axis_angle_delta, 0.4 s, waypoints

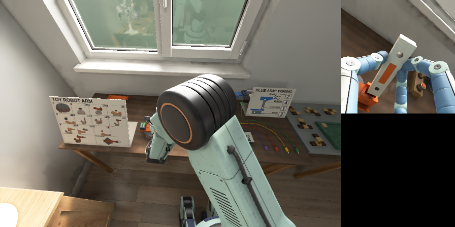R 476 297 184, 98 5 -20, 8 -99 9, 18, tips 0 -25 146, 7 11 141, -6 11 141. Base. Camera 52 215 724, 63 4 -78, 6 -100 0

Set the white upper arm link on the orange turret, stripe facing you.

position: 0.2 0.0 -0.7; gripper: 0.3; thumb: 0.0 2.3 -1.0; index: -1.0 -1.3 -0.9; middle: 1.0 -1.5 -1.0
base: 0.0 0.0 0.0
